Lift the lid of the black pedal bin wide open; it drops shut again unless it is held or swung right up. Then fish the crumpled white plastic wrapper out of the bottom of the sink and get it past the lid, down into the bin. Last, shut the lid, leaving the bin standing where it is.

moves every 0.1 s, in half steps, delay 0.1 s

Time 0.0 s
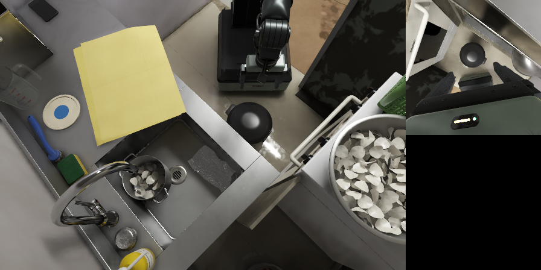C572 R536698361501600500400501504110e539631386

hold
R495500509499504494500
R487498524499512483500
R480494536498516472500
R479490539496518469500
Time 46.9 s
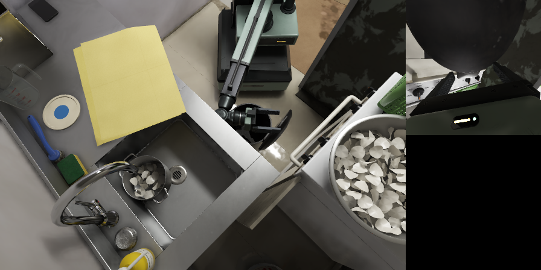C572 R568762350599493488514543589108e509766383

R521500501500492500500
R515500504500492500500
R512500503500492500500
R508500503
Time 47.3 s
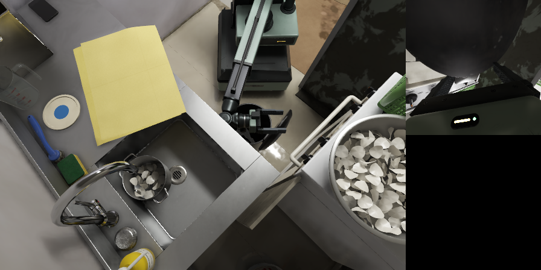C572 R572762351600493494508543590108e513766379

R496498511
R484498518500502500500
R475498523498506501500
R468498526498508501500
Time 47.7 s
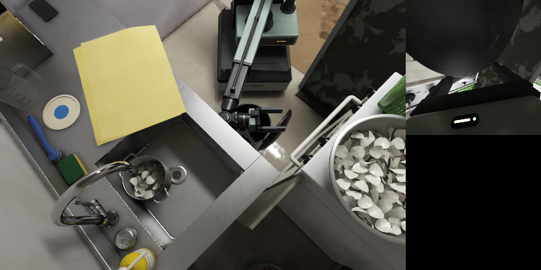C572 R571762353600493494508543590108e512766380

R462500531498512501500
R459504535496514502500
R457510536494518505500
R456514534491520509500
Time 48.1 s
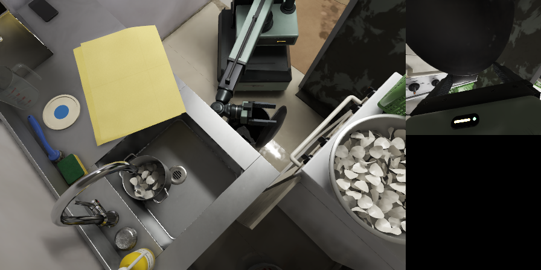C572 R562762360599494485517545588108e507766392

R454516533485520511500
R448516531482520513500
R444512527477518513500
R443508525473516513500
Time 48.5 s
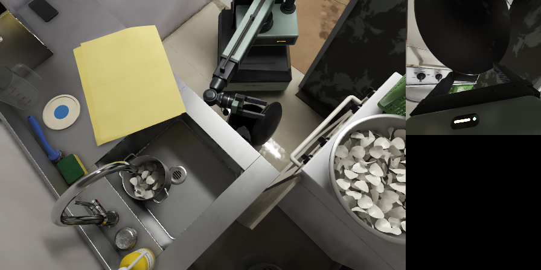C572 R551765367595498470526557578108e500766408

R443506520471514514500
R447508519472512516500
R450510521473510517500
R454514524474508519500
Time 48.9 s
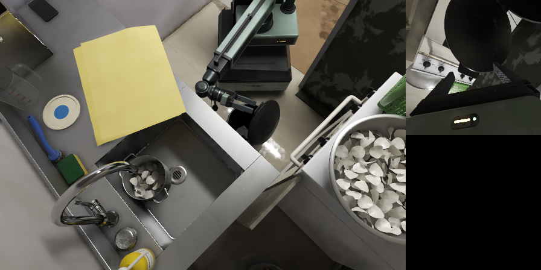C572 R539767371592501460526575561108e493766418

R458520524475506523500
R462526522476506525500
R464532522480504527500
R468538522481502529500
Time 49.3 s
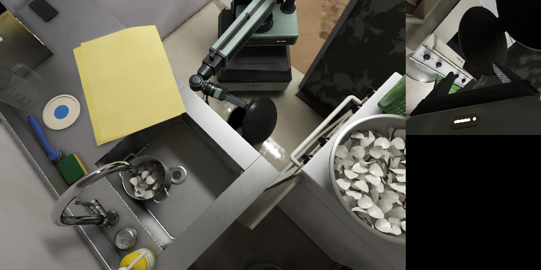C572 R530771376589508454515588545108e487766426

R473540522481500531500
R479544521482498533500
R483548519484496532500
R486550518487496533500
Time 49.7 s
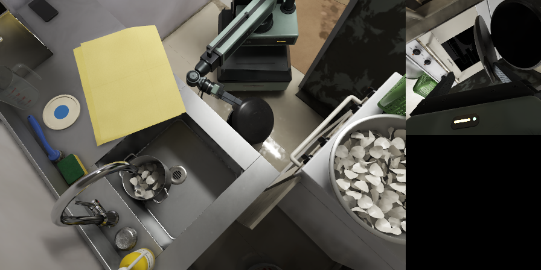C572 R525780381586521452494595531108e484766431

R490556516492494535500
R493562514495494536500
R494566512501494535500
R496570511507494534500
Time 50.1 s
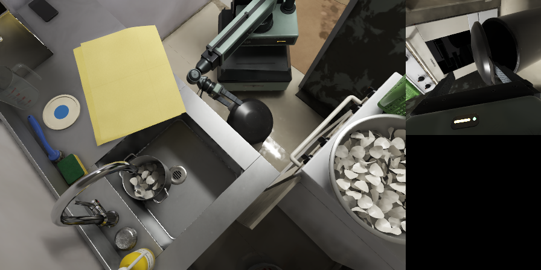C572 R523792384580539454470592524108e485766434

R497568508511496532500
R498560505512498530500
R499554503512498525500
R501546502513500523500
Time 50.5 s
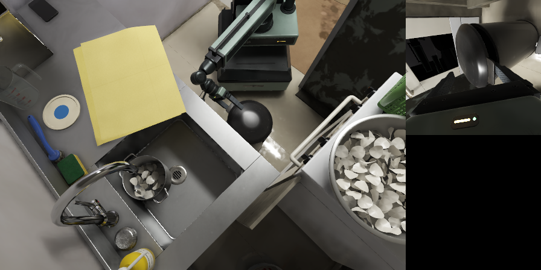C572 R522806385570559460449581529108e490766433

R503538501511500519500
R504532500508500516500
R504526498507500514500
R502522499508500512500
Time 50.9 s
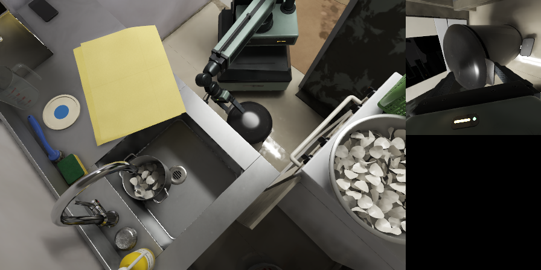C572 R523814386561571465439571535108e496766430

R490518507507500510500
R477510517503502507500
R470488525496504495500
R468464526489506481500
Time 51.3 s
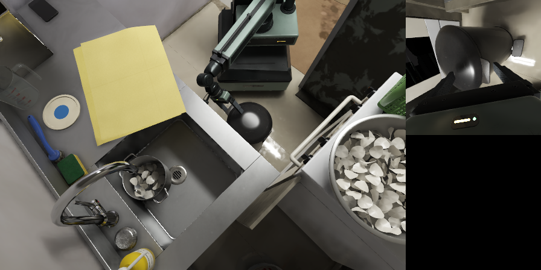C572 R520817388557575466435566538108e497766430

R472446520483506473500
R478438515482506471500
R483432510481506469500
R484428508479508470500
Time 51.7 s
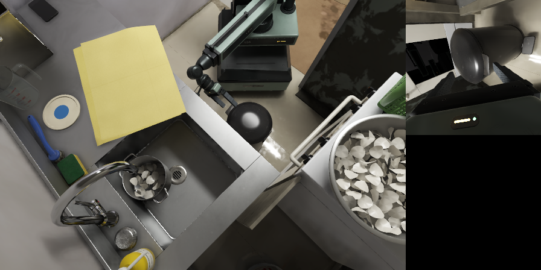C572 R514805392568558455451581532108e487766439

R485424510479508470500
R485424510479508470500
R486426509481508474500
R488436508483506477500
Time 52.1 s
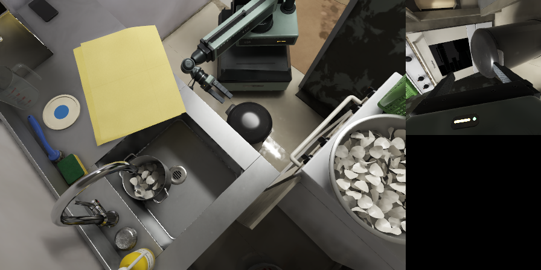C572 R510790394575536444471593521108e480766447

R494458505489504485500
hold
hold
R500498500
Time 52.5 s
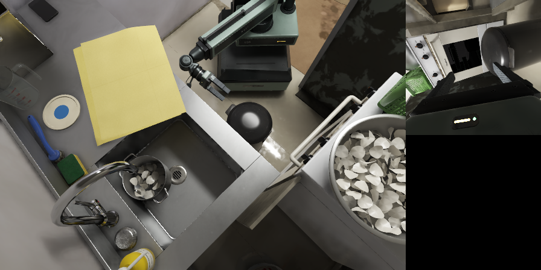C572 R509783395576525440480597516108e478766451

hold
hold
hold
hold
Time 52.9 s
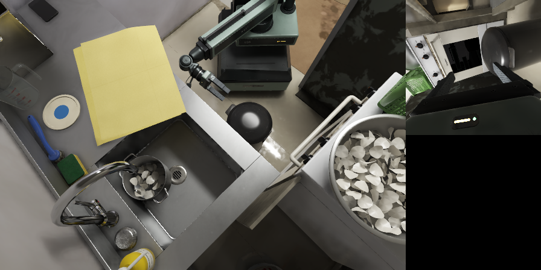C572 R509783395576525440480597515108e477766451

hold
hold
hold
hold
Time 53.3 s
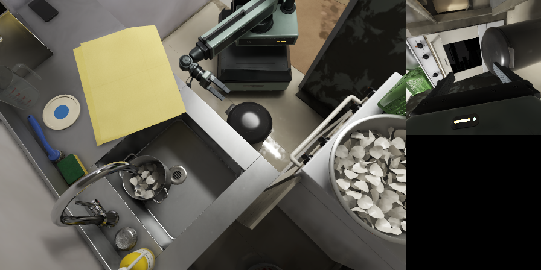C572 R509783395576525440480597515108e477766451

done
